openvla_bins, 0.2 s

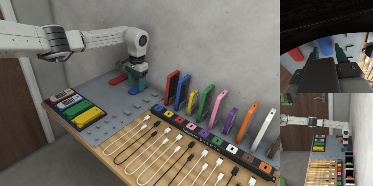R -16 -37 941, -2 81 58, 72 41 -56, 55. Base. Camera 544, 2 -82 -58

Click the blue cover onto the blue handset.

128 134 132 128 128 128 150 128 128 128
